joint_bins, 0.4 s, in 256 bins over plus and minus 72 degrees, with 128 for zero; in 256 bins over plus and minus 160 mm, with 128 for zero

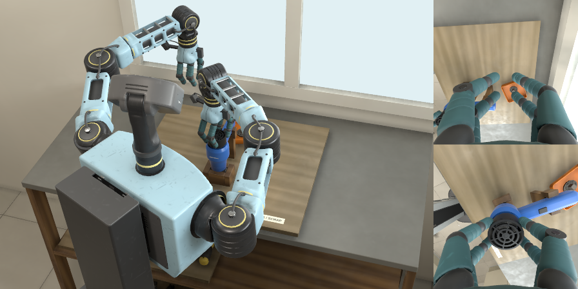R joints 95 -20 -89 51 -86 93 -112, 444 162 194, -1 0 -100, 100 5 -1, 39, tips 19 -27 130, 19 28 131, -19 28 131, -19 -28 131. L joints 106 49 -100 65 -82 97 35, 563 378 250, 0 0 -100, 94 35 0, 19, tips 19 17 131, 19 -18 131, -19 -17 131, -19 18 131. Torso joints 692. Base. Camera -607 -861 1444, 54 53 -66, 67 -74 -5

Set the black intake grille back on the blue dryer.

129 128 127 129 130 127 208 54 128 128 128 128 128 128 128 128 128 128 128 128 128 128 128 128 128 128 128 42 128 128 128 128 128 128 128 128 128 128 128 128 128 128 128 128
